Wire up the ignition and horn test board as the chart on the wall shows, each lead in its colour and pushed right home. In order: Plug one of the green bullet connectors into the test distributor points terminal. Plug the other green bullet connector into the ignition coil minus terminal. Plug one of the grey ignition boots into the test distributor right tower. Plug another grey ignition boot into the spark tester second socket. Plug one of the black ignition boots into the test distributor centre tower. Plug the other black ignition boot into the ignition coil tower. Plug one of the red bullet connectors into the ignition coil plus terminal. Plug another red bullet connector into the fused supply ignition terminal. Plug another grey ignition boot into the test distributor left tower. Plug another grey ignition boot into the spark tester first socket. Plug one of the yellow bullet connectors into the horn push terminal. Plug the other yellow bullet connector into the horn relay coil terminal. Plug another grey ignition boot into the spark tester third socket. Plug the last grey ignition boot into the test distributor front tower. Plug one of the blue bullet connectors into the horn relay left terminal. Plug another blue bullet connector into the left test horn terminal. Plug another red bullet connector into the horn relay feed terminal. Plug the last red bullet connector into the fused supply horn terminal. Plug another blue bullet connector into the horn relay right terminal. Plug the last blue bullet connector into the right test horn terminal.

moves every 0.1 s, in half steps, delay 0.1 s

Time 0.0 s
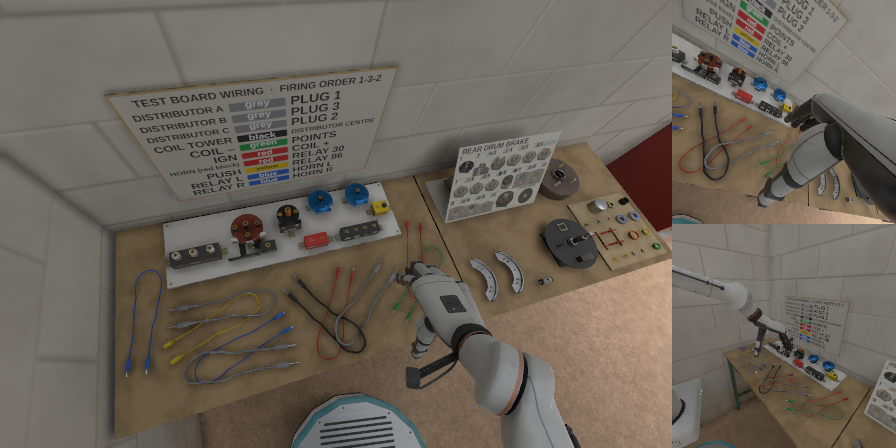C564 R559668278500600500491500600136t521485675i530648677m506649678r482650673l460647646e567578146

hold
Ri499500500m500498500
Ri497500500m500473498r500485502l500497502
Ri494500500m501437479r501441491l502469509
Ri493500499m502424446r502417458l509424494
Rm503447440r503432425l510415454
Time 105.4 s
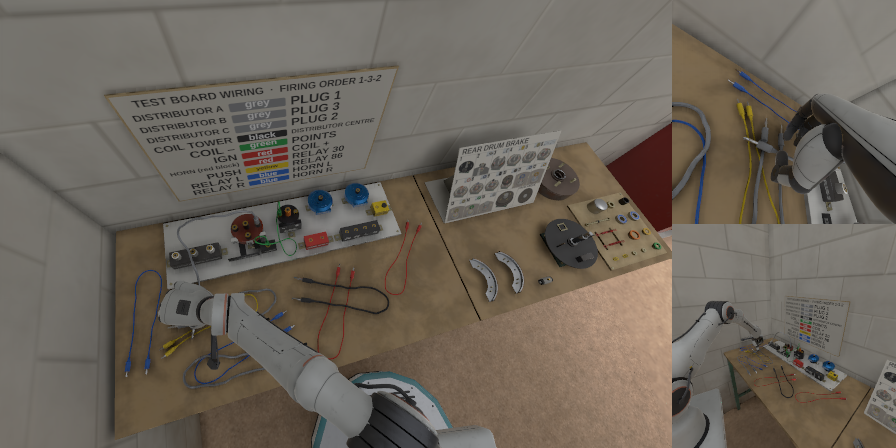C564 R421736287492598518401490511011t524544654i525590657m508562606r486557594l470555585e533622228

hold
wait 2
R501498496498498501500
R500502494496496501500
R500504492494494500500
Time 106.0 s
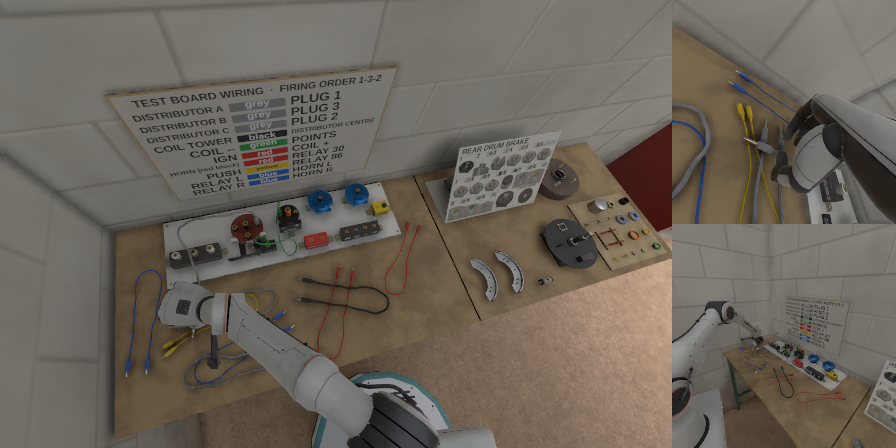C564 R421735287491598518401490510011t524544654i525590657m508562606r486557594l470555585e533622228

R500504492492494500500
R500504494492496502500
R500506494494496502500
R498506494496496501500
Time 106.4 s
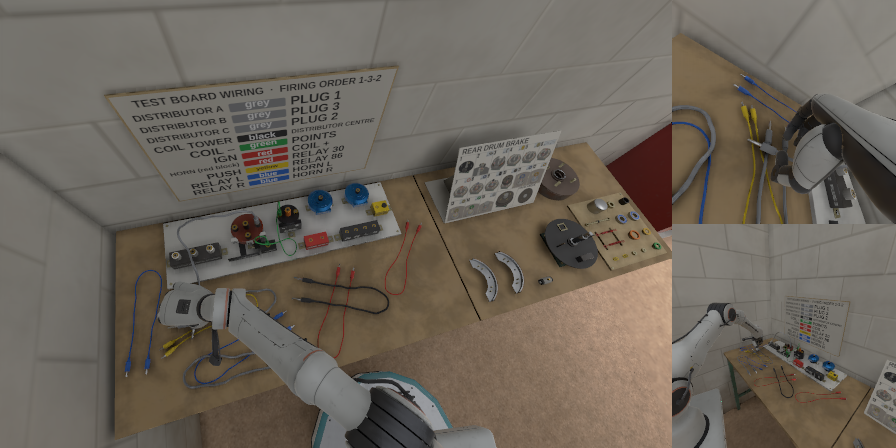C564 R420737286491599512401490507011t524544654i525590657m508562606r486557594l470555585e532624229

R500506494496496501500
R501508496496496501500
R501508498496498501500
R501508498
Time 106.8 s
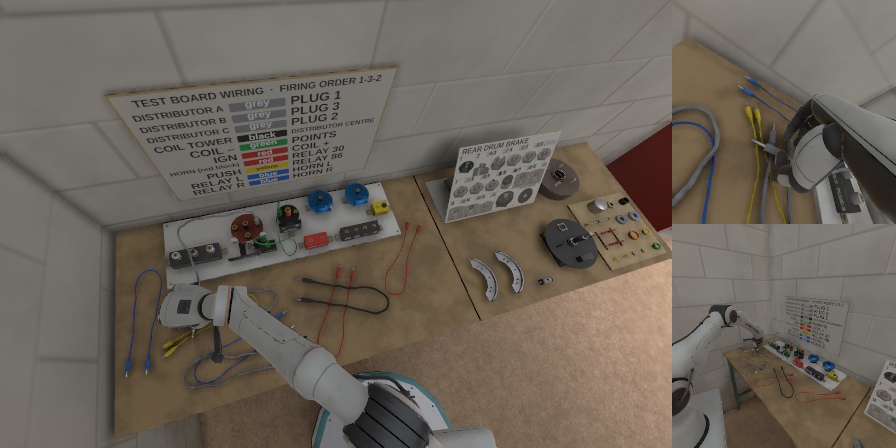C564 R420739284490599509401490504011t524544654i525590657m508562606r486557594l470555585e532627231

R501508498
R501510498
R501510498
R503508497
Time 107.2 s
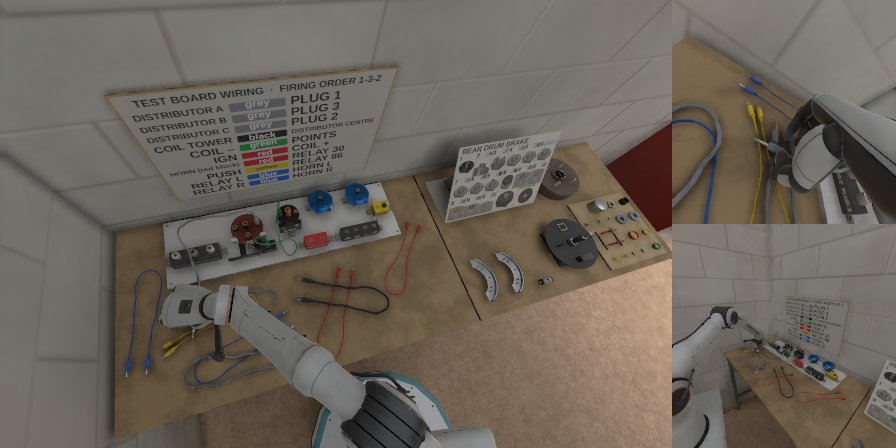C564 R419742284490599508401490504011t524544654i525590657m508562606r486557594l470555585e531628231

R503508497
R502508499
hold
hold
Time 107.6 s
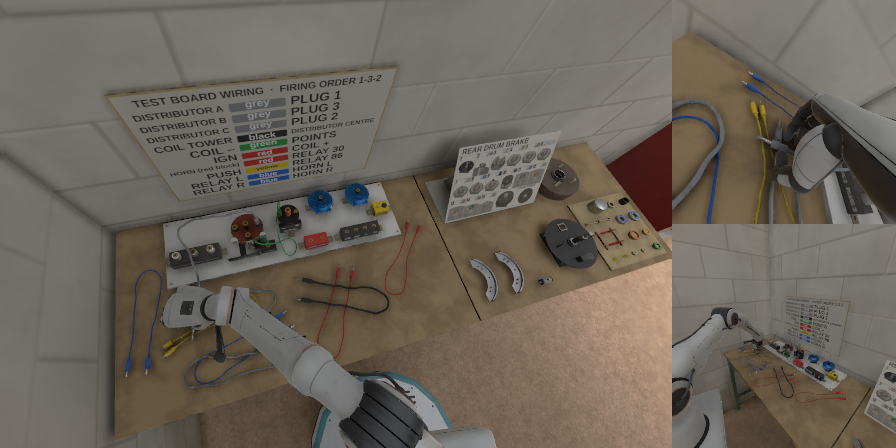C564 R419744284490599508401490504011t524544654i525590657m508562606r486557594l470555585e531630232

hold
hold
Rt500504500i500496500
Rt500505500i500495500
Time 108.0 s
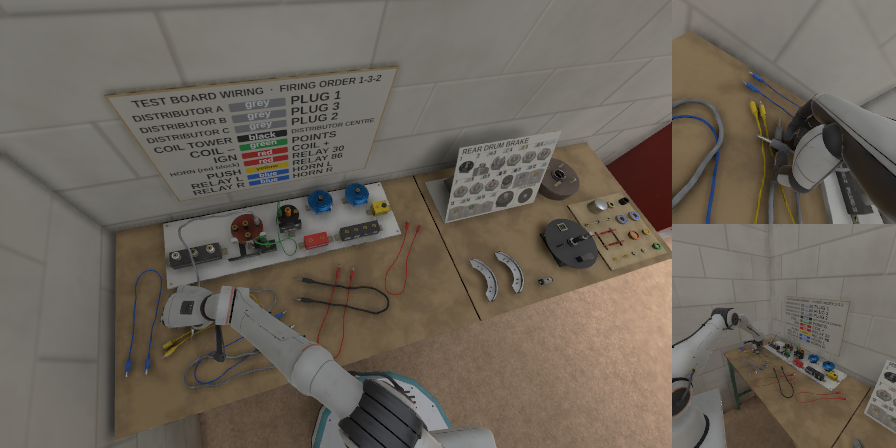C564 R419744284490599508401490504011t524544654i525590657m508562606r486557594l470555585e531630232

Ri500494499
Rt500503500i500494499
Ri500494499
Rt500502500
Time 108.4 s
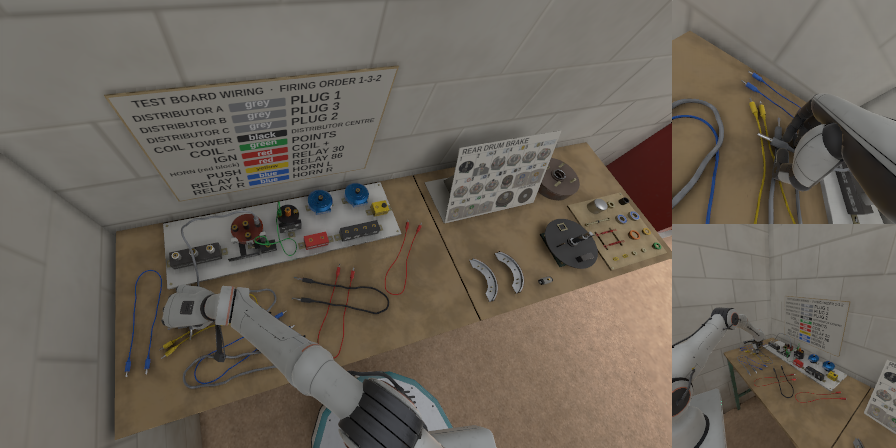C564 R419744284490599508401490504003t524549654i525585657m508562605r486557594l470555585e531630232

Rt500499500i500499500
Rt501503498i501496498m500500498r500501498l500500498
Rt502508496i502491496m501500495r500500496l501500496
Rt501509496i501491495r500500496l501501496
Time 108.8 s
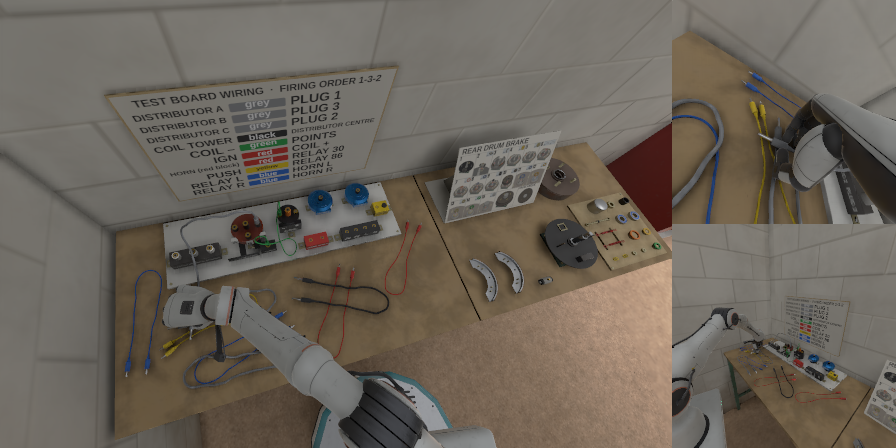C564 R419744284490599508401490504002t524549654i526582657m508562605r486557593l470555584e531630232

Rt501510496i501491495m500500495r500500496l501501496
Ri502491496m500500496r500500496l501501496
Rt501510496m500500496r500500496
Rm500500496r500501496l500501497
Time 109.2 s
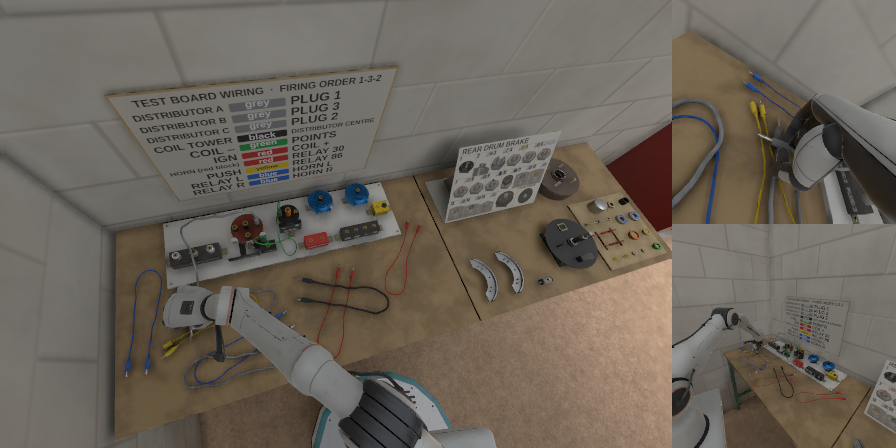C564 R419744284490599508401490504000t524551654i526581656m509562598r486557588l470557579e531630232

Ri501490495m500500496r499501496l500501497
Rt501510496m500500496r499501496l500501497
R501492498t502514494i502486493m500501496l500501497
R502472499t503519491i504482490r500502498l500501498
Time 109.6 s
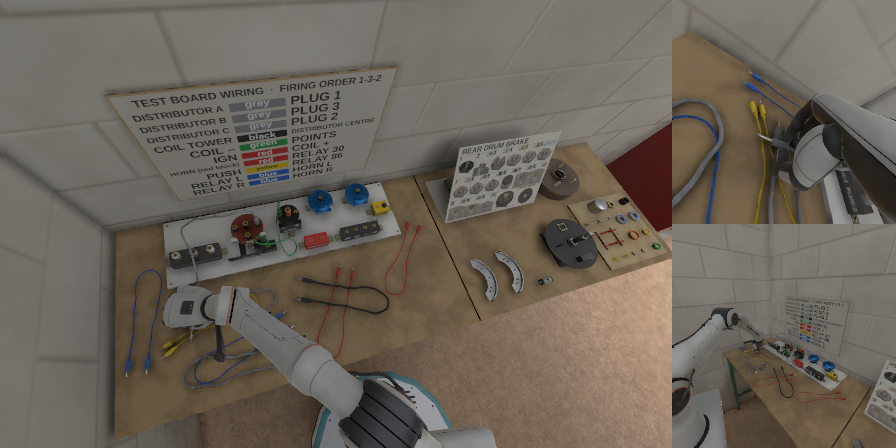C564 R419744284490599508401490504000t524551654i526581656m509562593r486558583l470558575e531630232

R501454504505500496500t503520490i504481489m500502498r500502498
R499448519514502492500t503520490i504481489l500501499
R494454531525504487500m500501499r499502498
R491462540532504487500
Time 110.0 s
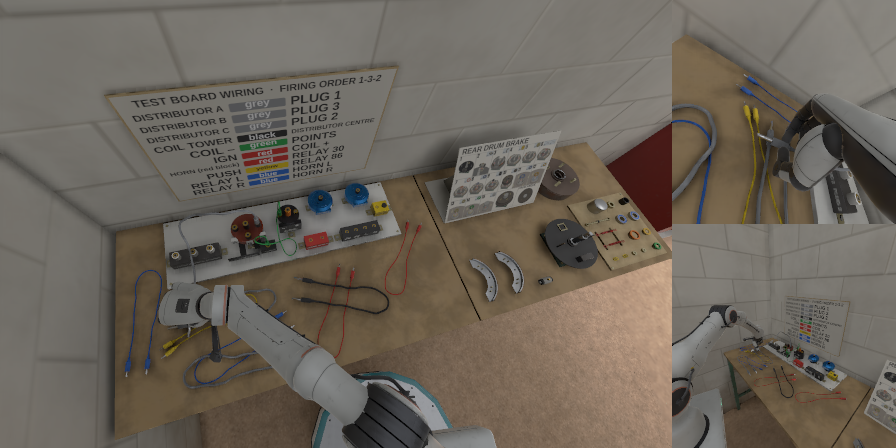C564 R419737286492599513400492504000t524551653i526580656m509564590r486560580l469559573e532626230

R487466541533504491500
R490472538531502491500
R491474536531502491500
R493476533529502492500
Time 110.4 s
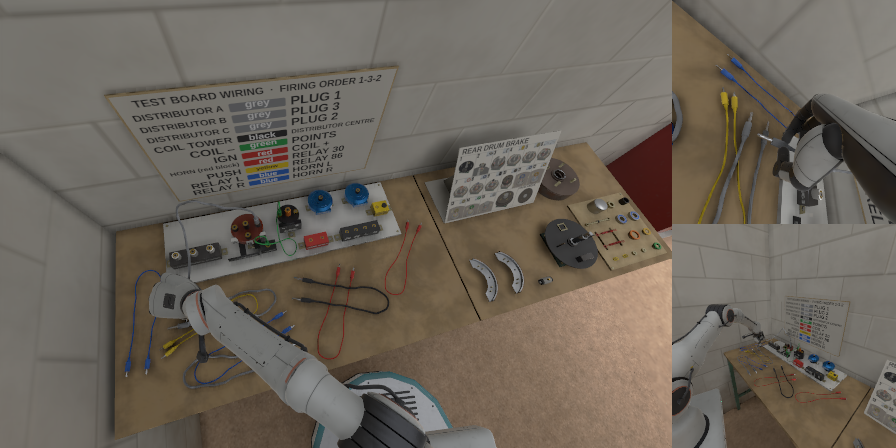C564 R417730297500594534400499505000t524551653i526580656m509564589r485561579l469560572e530626227

R494476531529504494500
R495476535529504494500
R493476533530502496500
R493476535530500496500
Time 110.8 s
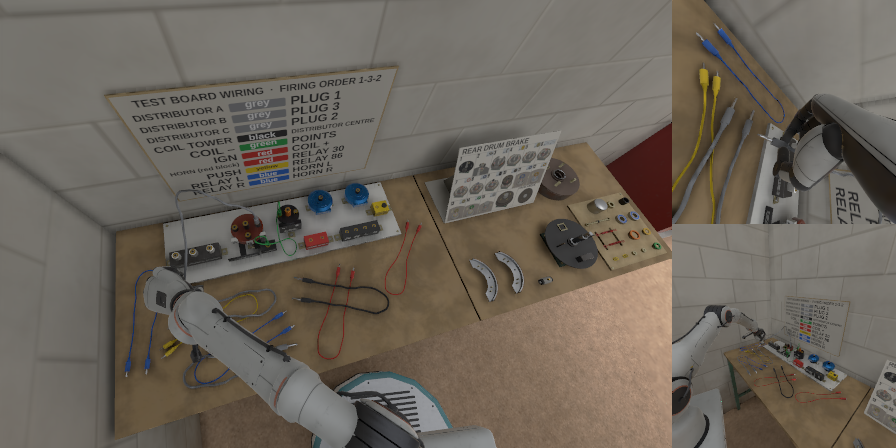C564 R416725305506585552400502508000t524551653i526580656m509564589r485561579l469560572e528627225

R495478533530500496500
R497478534532502495500
R497478534532502495500
R497478532532502497500
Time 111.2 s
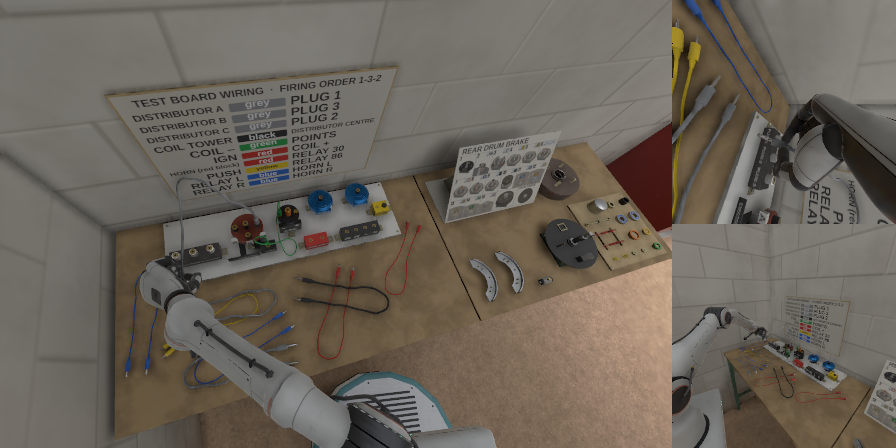C564 R414720313509573568400504509000t524551653i526580656m509564589r485561579l469560572e526630224

R497480532533502499500
R496482530534500501500
R499482534536498502500
R504484536538498502500
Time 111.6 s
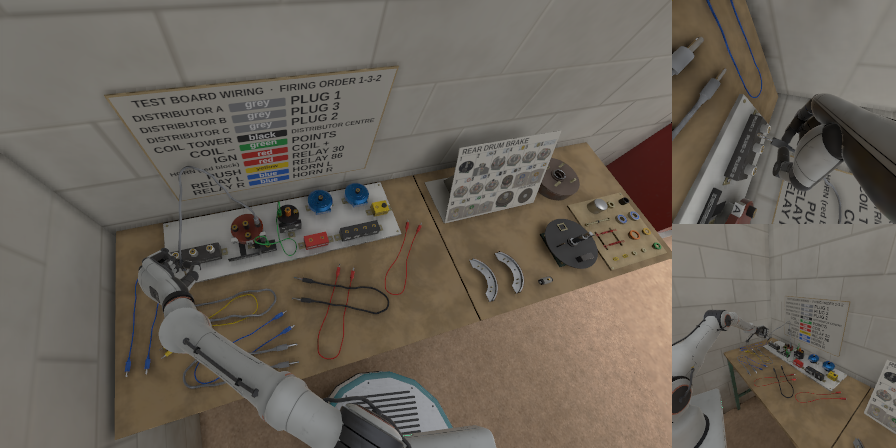C564 R413715322510556583401502511000t524551653i526580656m509564589r485561579l469560572e524633223

R505484538538500504500
R505482538541498505500
R504490534539496505500
R502508529526496505500
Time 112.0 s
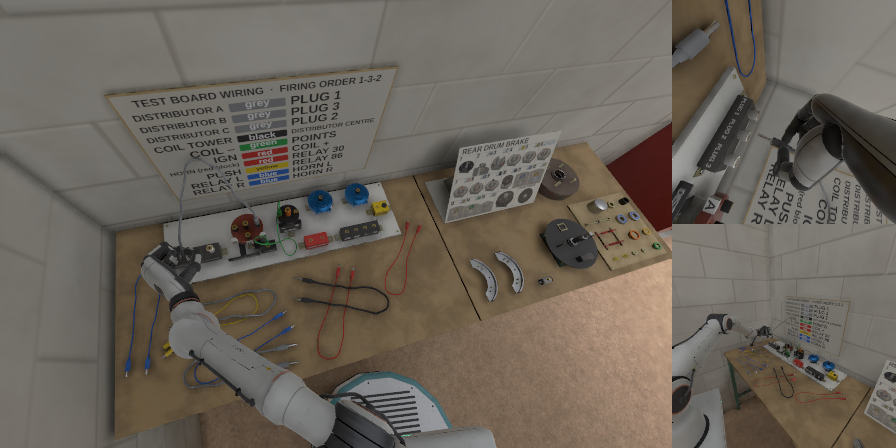C564 R414711331508532594401497510000t524551653i526580656m509564589r485561579l469560572e522639224

R501522518516496504500
R502516508
hold
hold
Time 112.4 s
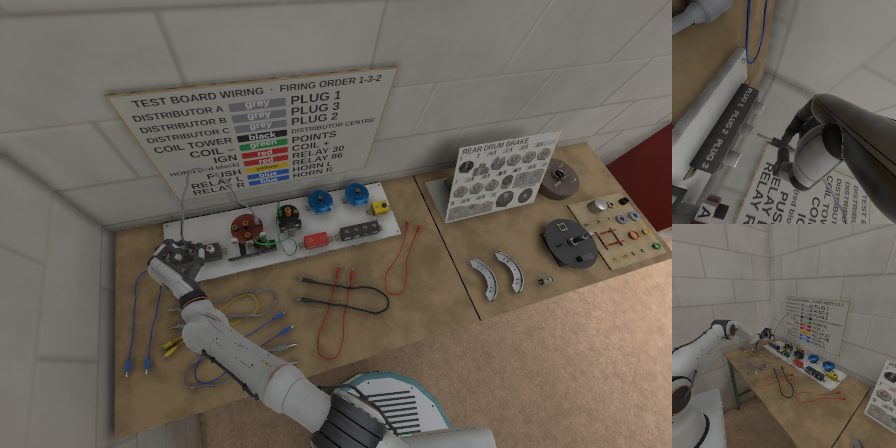C564 R413713335506520598400493507000t524551653i526580656m509564589r485561579l469560572e521646227

hold
hold
hold
hold
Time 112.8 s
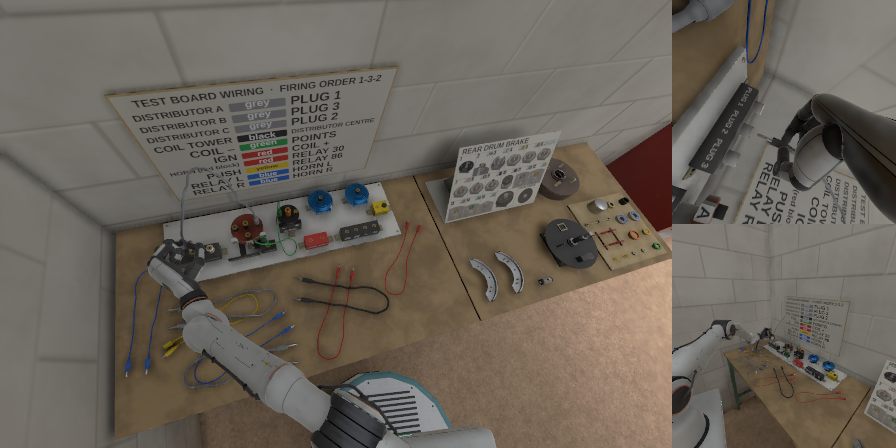C564 R413713335505520598400493507000t524551653i526580656m509564589r485561579l469560572e521646227

hold
R504498499
R506502498501500502500
R506504498
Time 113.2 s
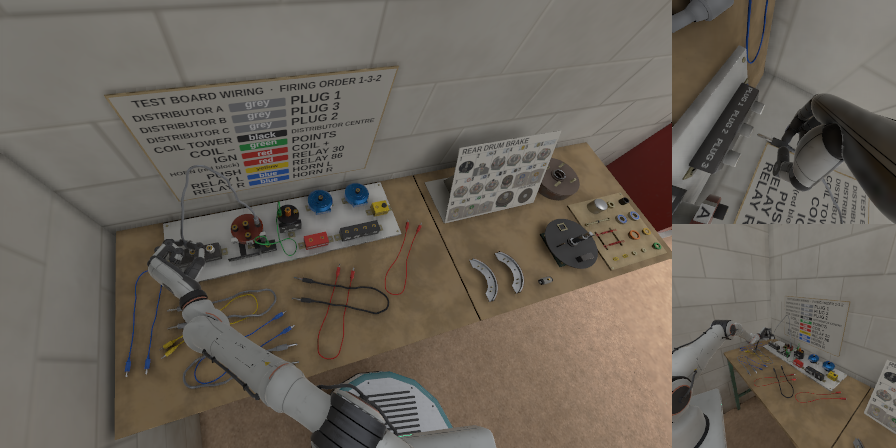C564 R413713335505520598400493507000t524551653i526580656m509564589r485561579l469560572e521646227

R504504499
R504502499
R504504499
R502504499
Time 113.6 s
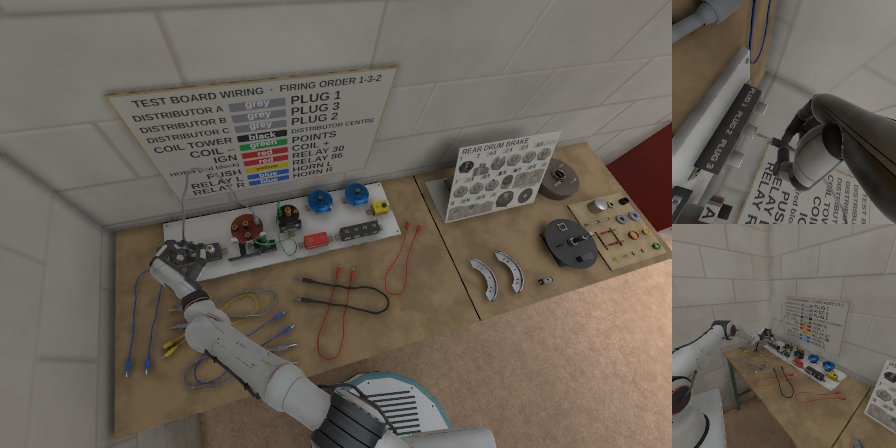C564 R414715336505519598401492507000t524551653i526580656m509564589r485561579l469560572e521647227

R502502499
R503502497
R503502497
R501504498
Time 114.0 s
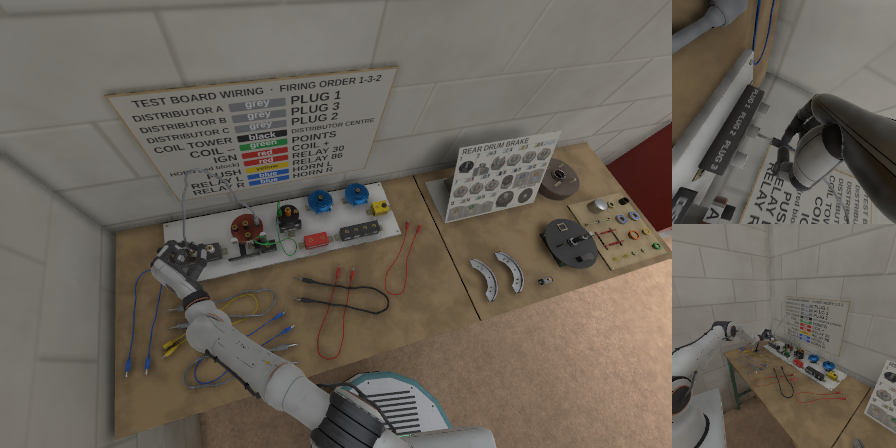C564 R414716336505519598401492507000t524551653i526580656m509564589r485561579l469560572e521648227

R502506499
R503508497
R503506497
R501504498
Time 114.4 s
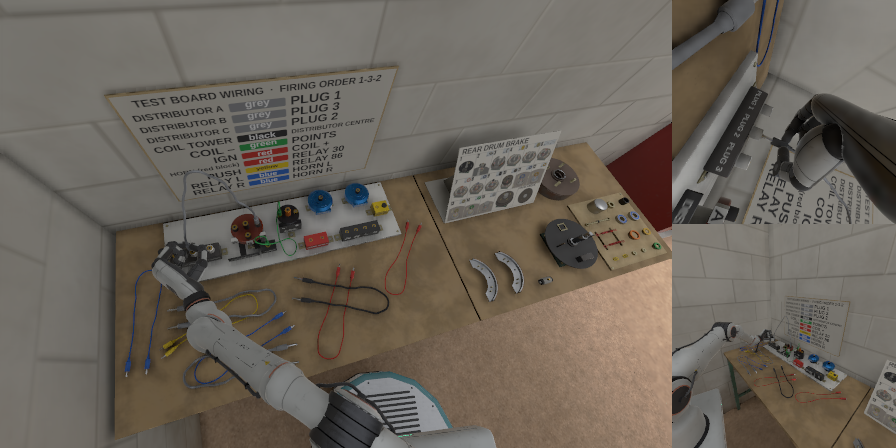C564 R414718336505519598401492507000t524552653i526580656m509564589r485561579l469560572e521649227

hold
R502496499
R504496499
hold
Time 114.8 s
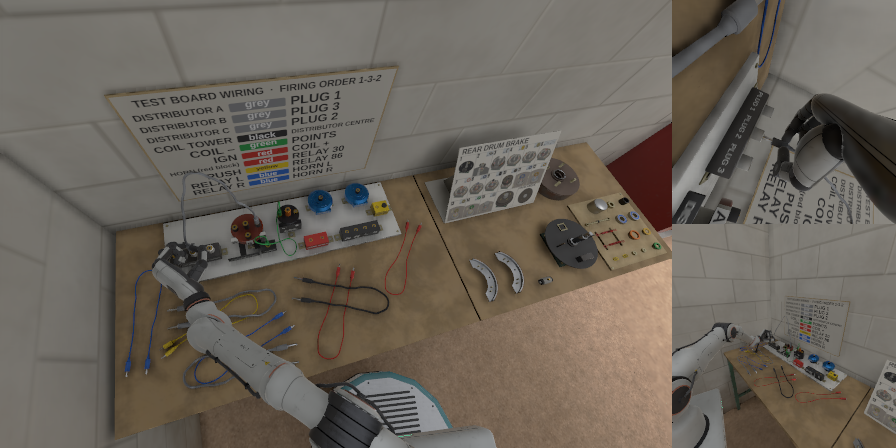C564 R413718336505519598401492507000t524552653i526580656m509564589r485561579l469560572e521650227

hold
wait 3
R503500497
R503504495
R503508495t504519491i504480488
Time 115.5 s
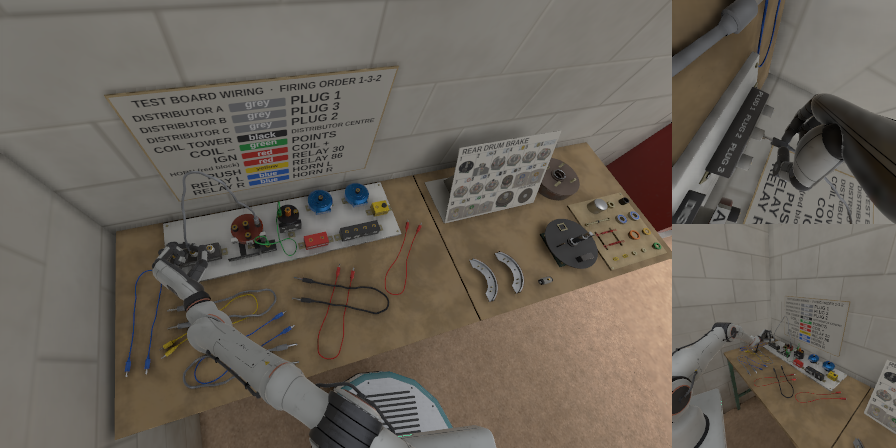C564 R414718336505519598401492507000t524552653i526580656m509564589r485561579l469560572e521650227

R503512497
R503514497
R505514496502500499500
R505514496
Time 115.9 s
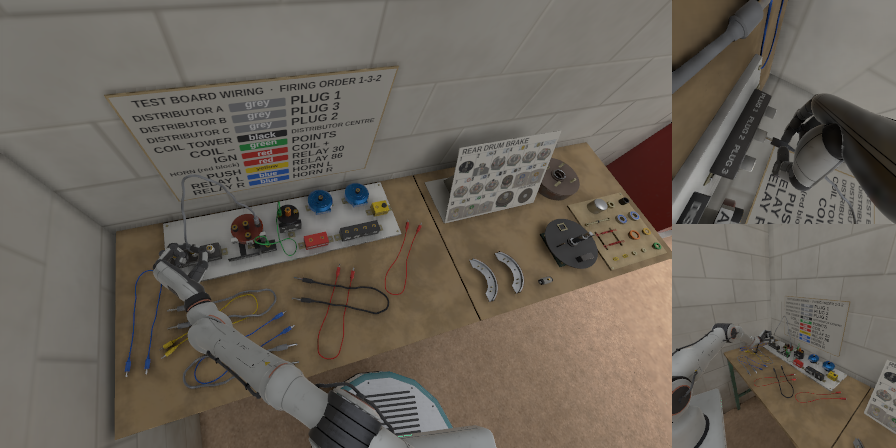C564 R414720335505519598401492507000t525552653i527580656m509564589r485561579l469560572e520651227

R506518498500500500500
R506520498
R505522496
R505524496
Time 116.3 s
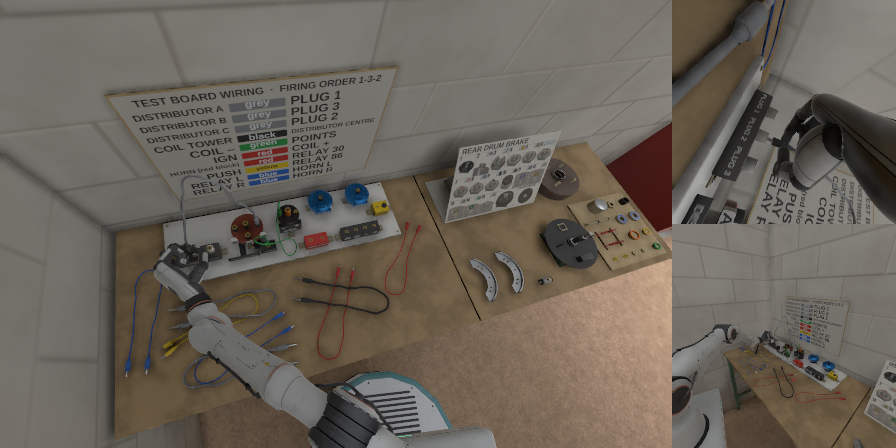C564 R414720335505519598401491507000t524552653i527580656m509564589r485561579l469560572e520652228

R506528498
R506526498
R505522496
R505522496
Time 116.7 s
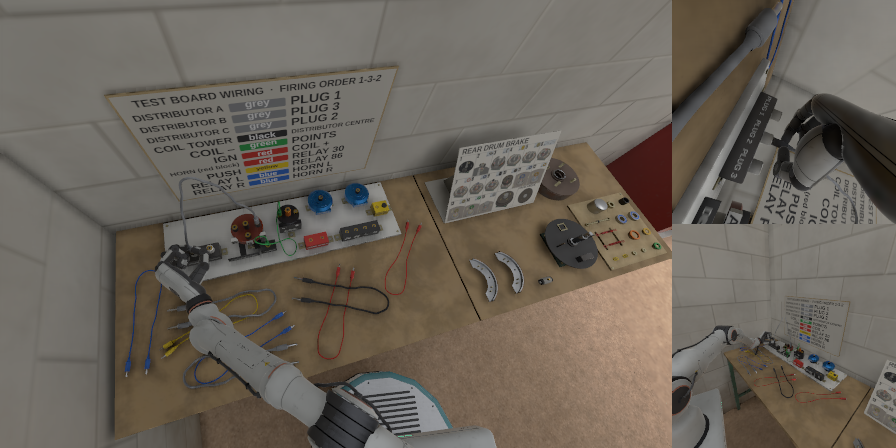C564 R413723335505519598401491507000t524552653i527581656m509564589r485561579l469560572e520654228

R505526496
hold
Rt504519491i503480489
R508524498
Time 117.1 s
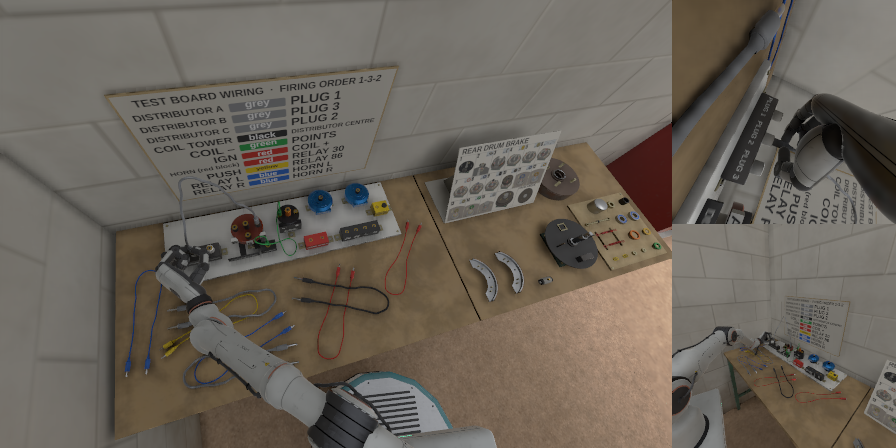C564 R413724335505519598401490507000t523552653i527580656m509564589r485561579l469560572e520655228

hold
Rt505517492i503482490
R506512498t502508497i500491496
R504498499502500499500t501500500i501500500
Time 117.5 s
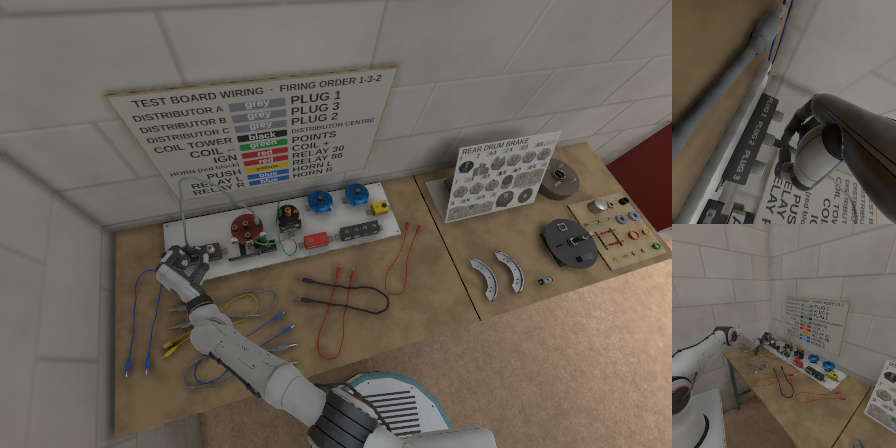C564 R413724335505519598401490507000t521552653i526581656m509564589r485561579l469560572e520655228

R504492499502500501500t501499500i501501500
Rt501498500i501501500
R503492495496500501500i501501499
R501490489488500501500t500496500i500503500
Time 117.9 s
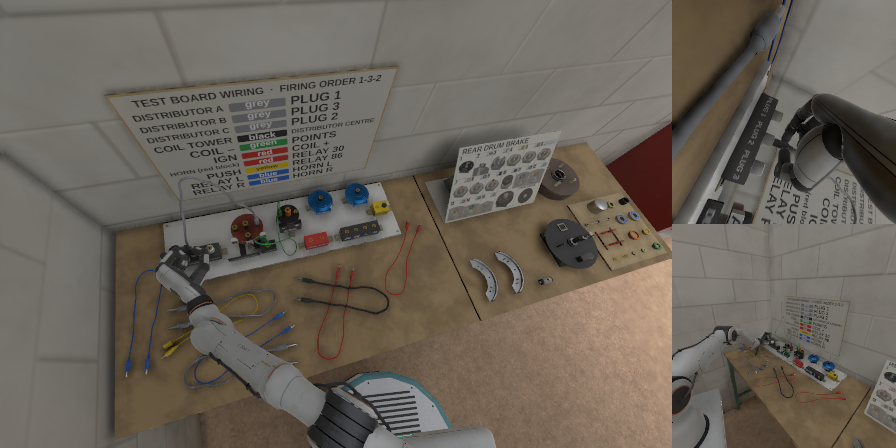C564 R413724335505519598401490507002t522550654i527583657m509564589r485561579l469560572e520654228

R500484479478500502500t501495500i499506499m500498507r500498506l501497504
R499480469468500503500t502496501m500497510r500498505l500498504
R499472459461500503500i499502500m500498511r500497510l501497508
R500468450457500502500m500500508l501499504
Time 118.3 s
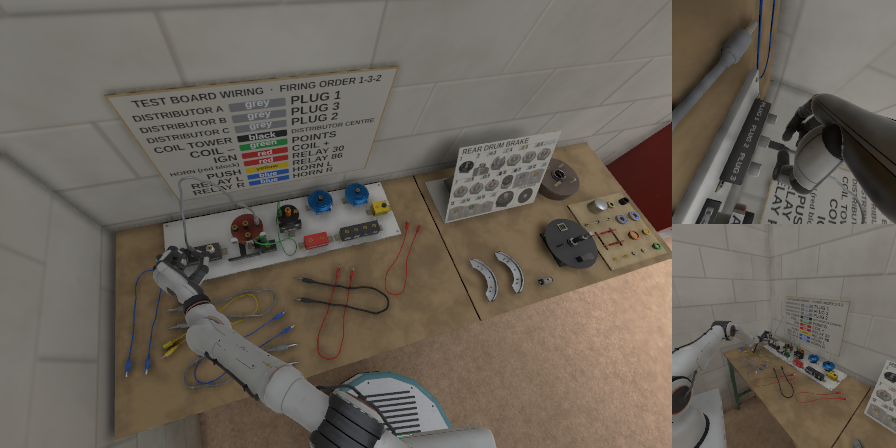C564 R413722331505533594401490508009t523545654i526589656m509562596r485559584l469557576e521645226

R499462438459500501500t501500500m500500505r500500505
R497456424465500502500i499500500m499500503r500500503l501500502
R496456422475502501500r500500503
R501460439488502501500l500500502
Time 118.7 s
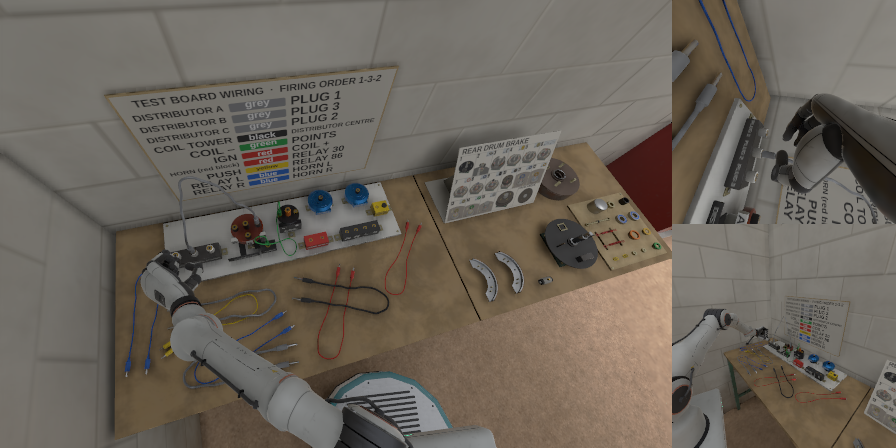C564 R412716318503558581401491510009t524545654i525588656m509561604r486558591l469556580e525629222

R519472457491508505500m500501501r500500502l500500503
R555486476483524513500
R587500492474536520500
R606516513472540525500
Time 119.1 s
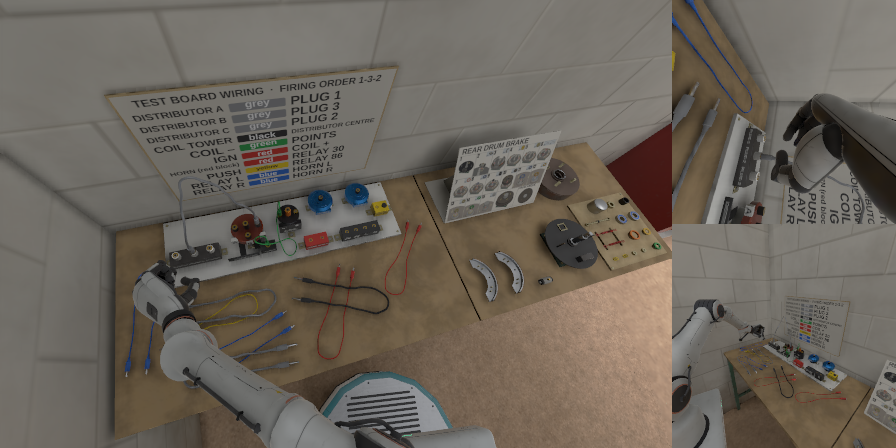C564 R417711307506566575403487519009t524545654i525589657m509562605r486557594l469556584e529619217

R615528525470542525500
R617532525468544526500
R618528520470544527500
R620530520472544527500
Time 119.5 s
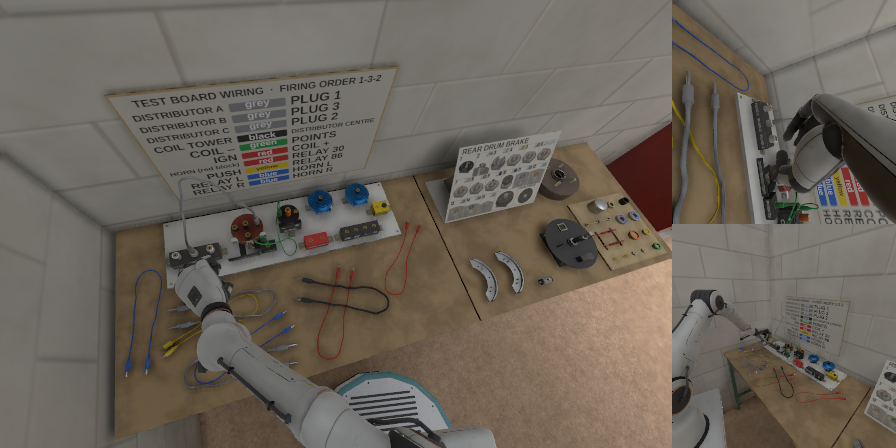C564 R440716310510583555417477550009t524545654i525589657m509562605r486557594l469556584e537609219

R621530522472544527500
R623530521472546527500
R623532521472546527500
R623534517474544526500
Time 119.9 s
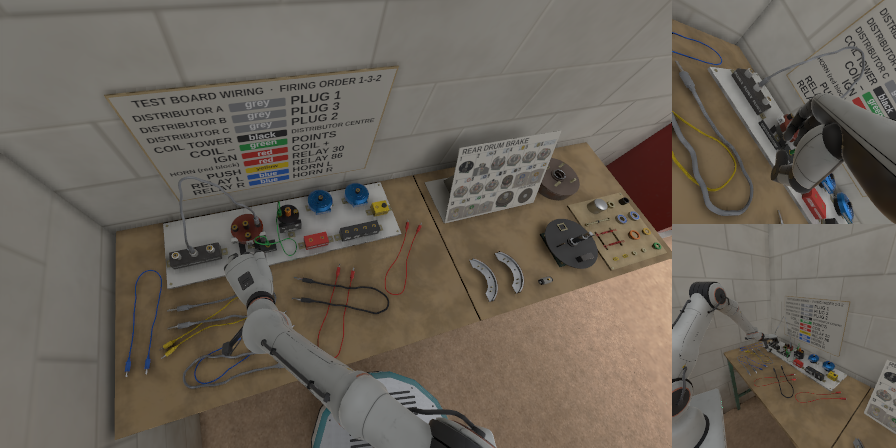C564 R465723313505594533443476578009t524545654i525589657m509562605r486557594l469556584e547602222

R625532516474544526500
R625528516474544526500
R621532515474542526500
R611542510477538523500
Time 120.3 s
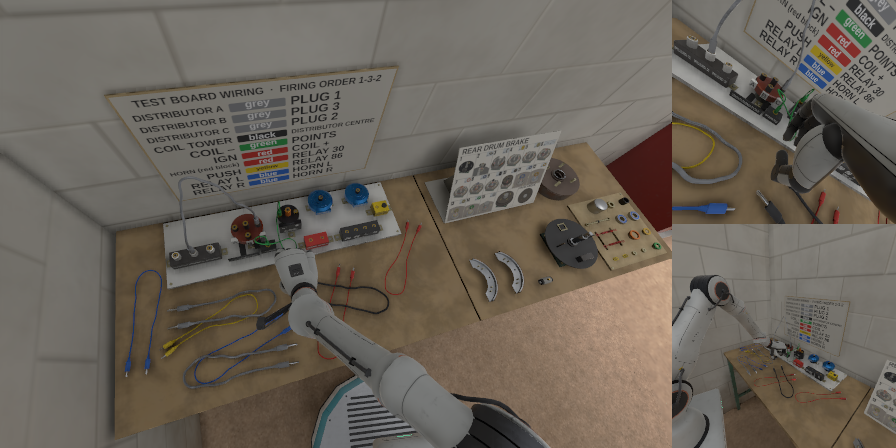C564 R490730316492599514476485596009t524545654i525589657m509562605r486557594l469556584e557598225

R583548505484530517500
R542546501492514509500
R514536498498504501500
hold
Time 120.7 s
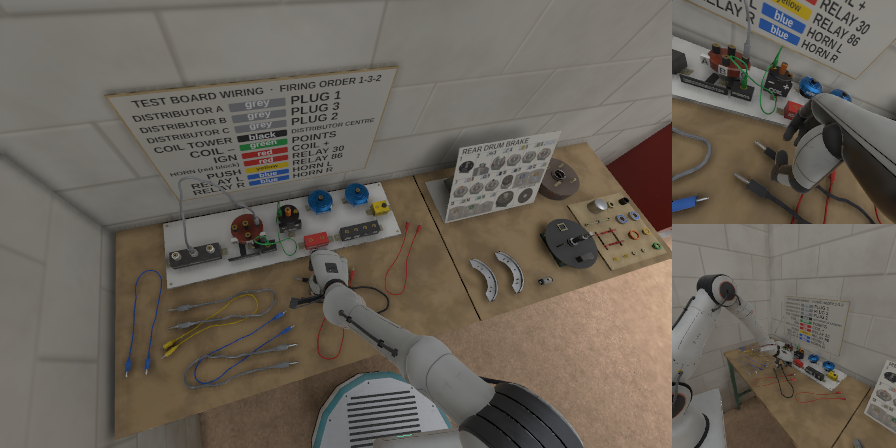C564 R506740318480598503498496600009t524545654i525589657m509562605r486557594l469556584e562599231

hold
hold
R504498499500500500500
hold
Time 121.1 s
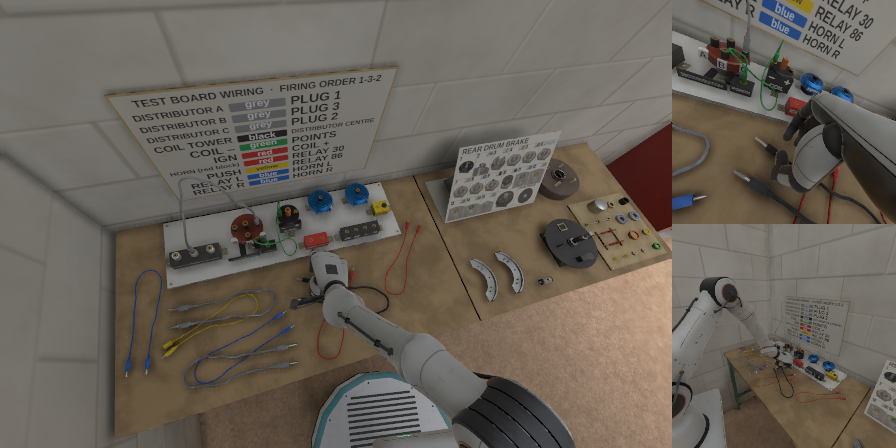C564 R506742318481598504498496600009t524545654i525589657m509562605r486557594l469556584e562600232

hold
hold
R499500498498504501500t500498500i500501500
R499500498496510501500
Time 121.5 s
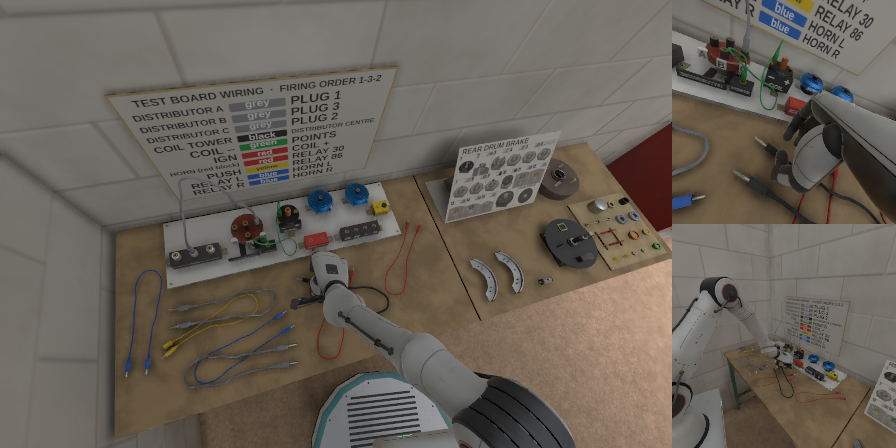C564 R507742318481598504499496600009t524545654i525589657m509562605r486557594l469556584e562600232

R499502496494516500500t500499500
R501504496492518500500
R499506496492516500500
R499508496494512500500
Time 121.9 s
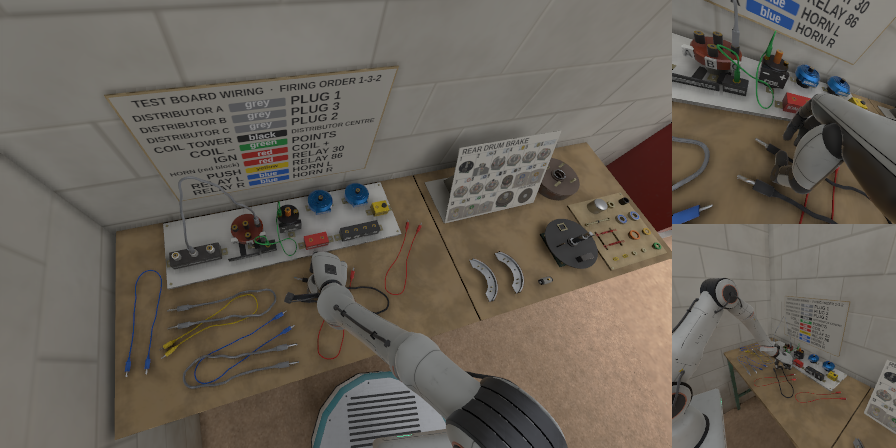C564 R506743317480598501511501599011t524543654i525590657m509562605r486557594l469556584e560601232

R499508496496510499500
R501508496
R501508498498502501500
R503510497
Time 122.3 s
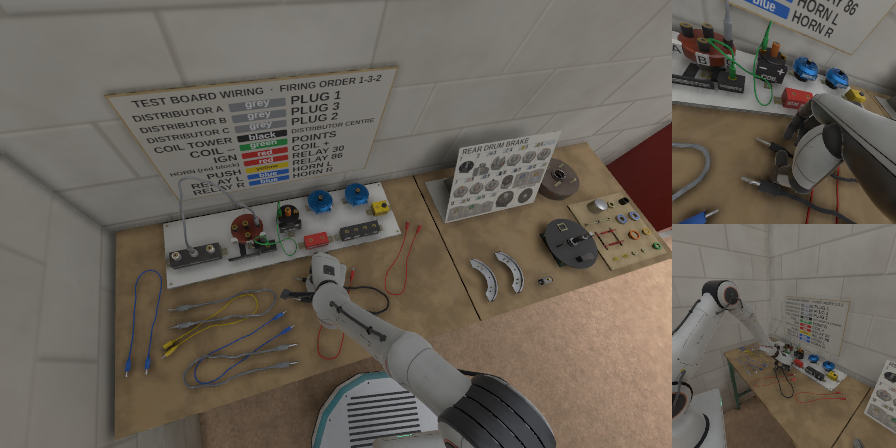C564 R506745317480598499517504599011t524543654i525590657m509562605r486557594l469556584e558602233

R502510499
R502508499
R502504499
R501506498
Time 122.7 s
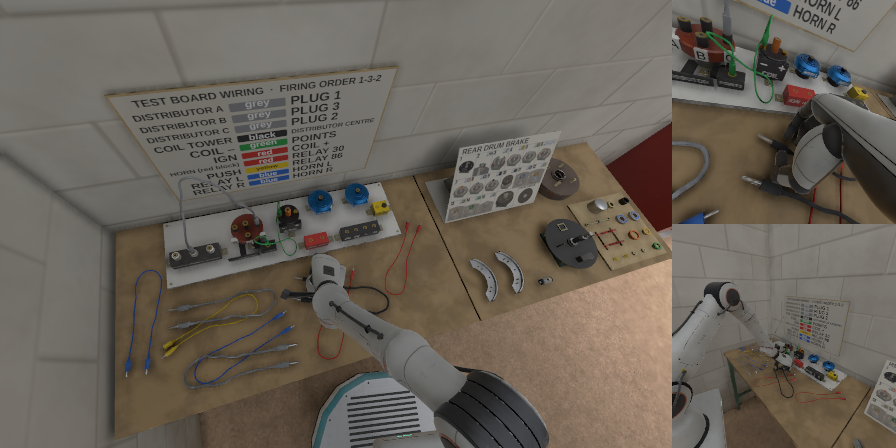C564 R506747317480598499517505598011t524543654i525590656m509562605r486557594l469556584e557603234

R502498499
R501496498
R501498498i499501501
hold
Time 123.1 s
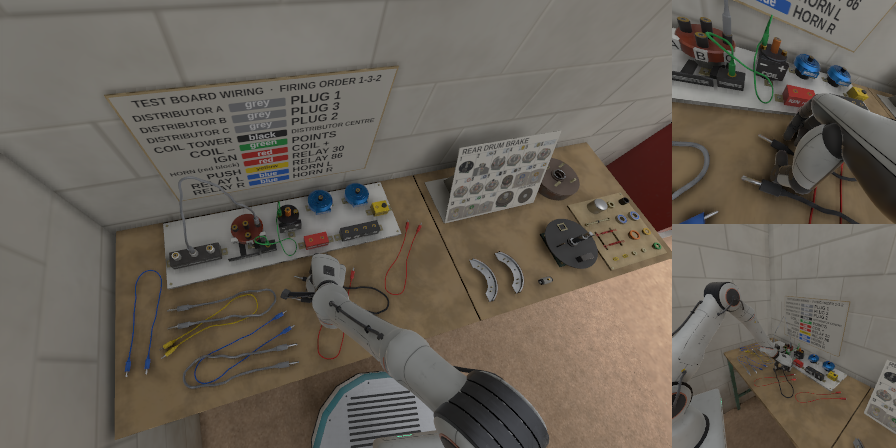C564 R505747317480598499517505598011t524543654i525590656m509562605r486557594l469556584e557603234

hold
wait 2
R503500497
R503502497
hold
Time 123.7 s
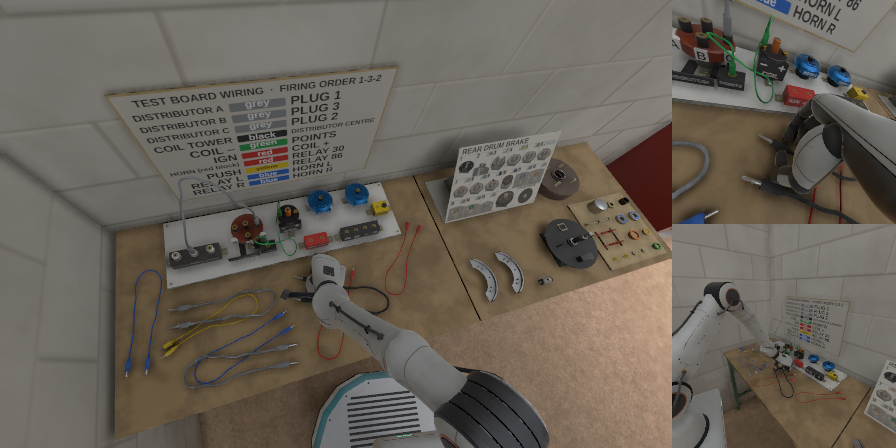C564 R506747317480598499517505598011t524543654i525590656m509562605r486557594l469556584e558603234

Ri499500501
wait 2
Rt500505500i500495500
hold
Ri501495500
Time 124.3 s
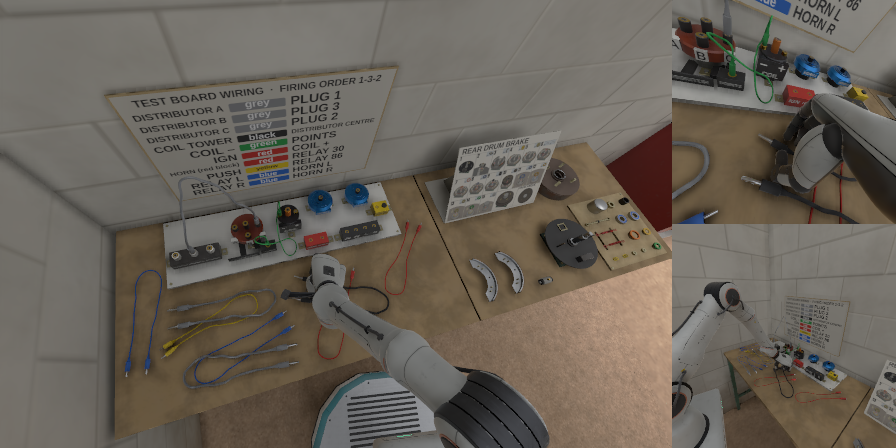C564 R506747317480598499517504599008t524546654i525588656m509562605r486557594l469556584e558603234

R501502498t500502500i501495500
Rt500502500
Rt500502500i500496501
Rt500500499i500499500
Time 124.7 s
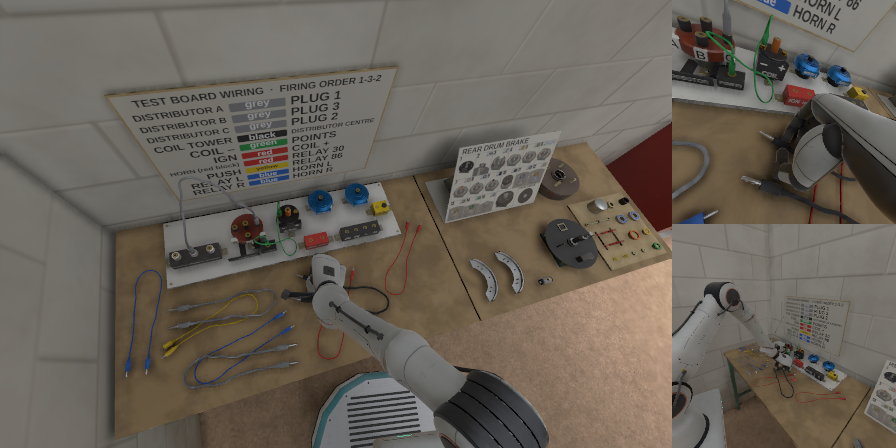C564 R506748317480598499517505598002t524549655i526583656m509562605r486557594l469556584e557603234

Rt501504498i501495498m500500497r500500497l501500498
Rt501509495i501492495m500499495r500500496l501501496
R501500498t501510495i501491495m500500495r500500496
Rt501511496i501490496m500500495r500500496l501501496
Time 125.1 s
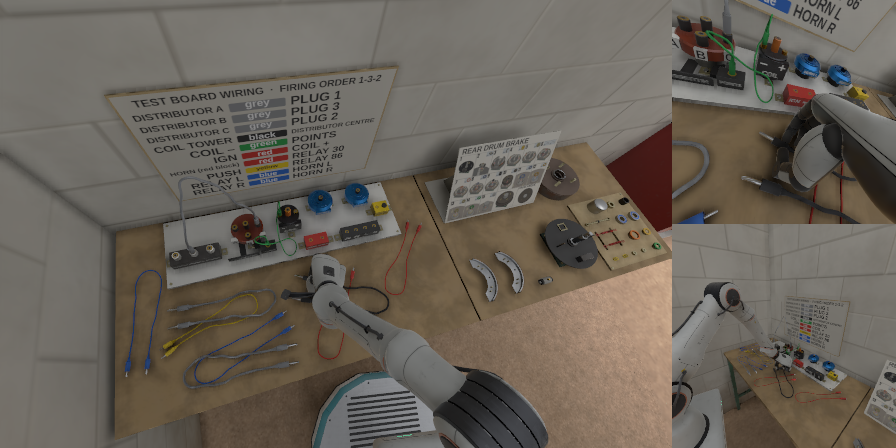C564 R506748317480598499517505598000t525550653i526581655m509562601r486557591l470557581e557604234

Rm500500496r500500496l501501497
Rm500500496r500501496l501501497
Rm500500496r500501496l500501497
Rm500500496r500501496l500501497
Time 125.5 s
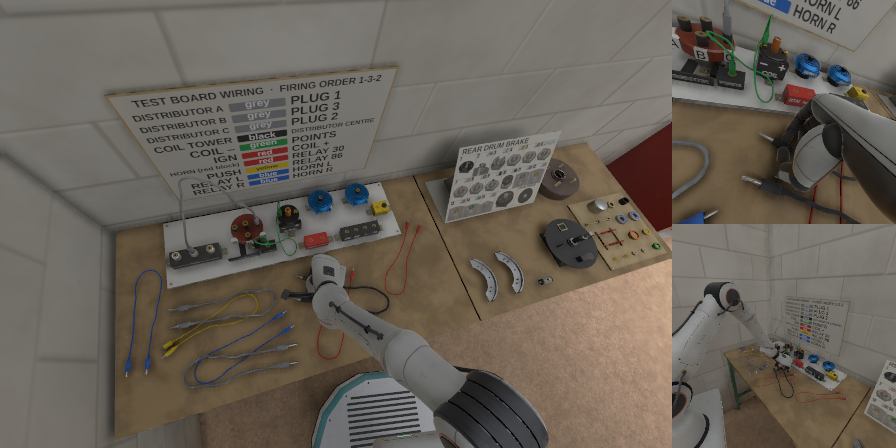C564 R506748317480598499517505598000t524551654i526580656m509562596r486558586l470558577e557603234

R502488499t502516493i503485492m500500496r500501496l500501497
R500468500501500498500t503519491i504483490m500501496r500501496l500501497
R487444506507492490500t503520490i504481489r500501497
R466432512514478477500i500481489m500502498r499502498
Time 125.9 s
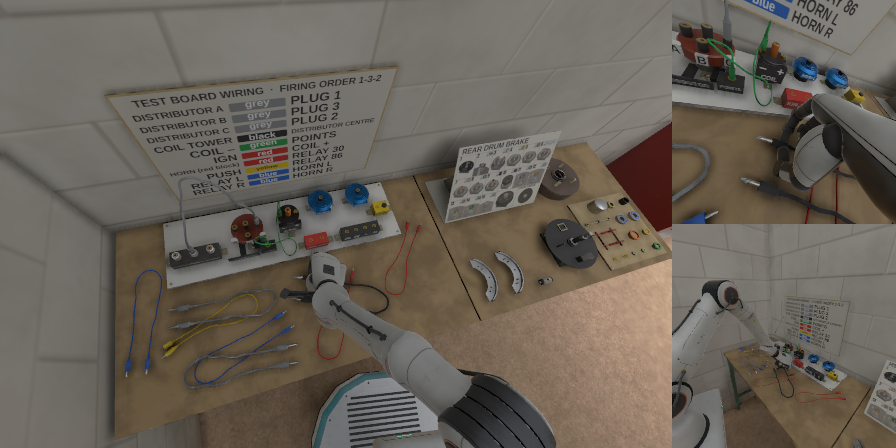C564 R505743317482598500516503599000t523553653i534579656m509563591r486559581l469559573e558602232

R449432519519468465500t505519491
R441444519524466460500t506519491i502480489r499502499
R441450519526466459500
R441450519526464459500
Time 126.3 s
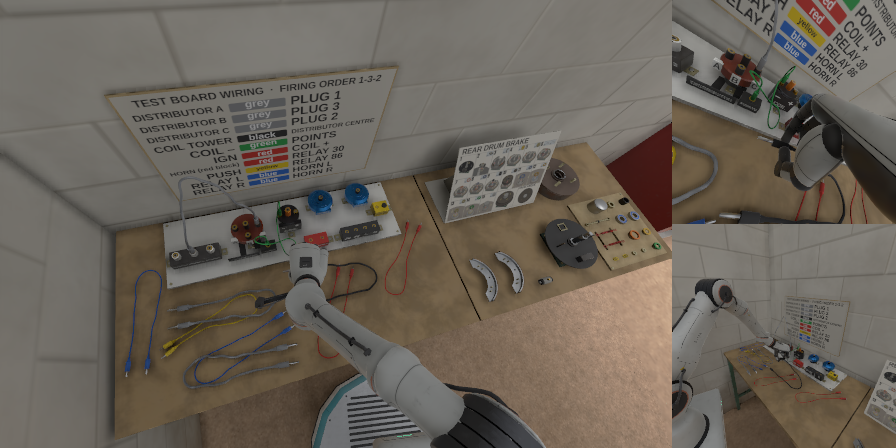C564 R495730322506599514492487599000t522553654i526580656m509564589r485561580l469560573e554601227

R443450520526464459500
R443450520526464459500
R443452518526464459500
R443452520526464459500
